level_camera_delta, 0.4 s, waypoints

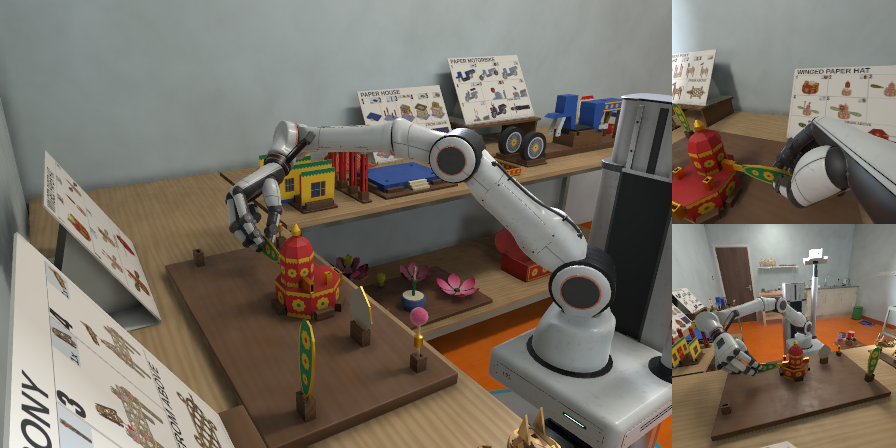R -159 446 1020, 22 77 -60, -86 -14 -49, 0, tips 21 56 176, 34 76 177, 8 74 178, -14 61 79, -31 59 72. Base. Camera 542, 0 37 93, 100 0 0

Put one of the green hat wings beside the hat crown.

R505500491500500499500t502517494i498492497m500492496r500500500l501500501 B500500500
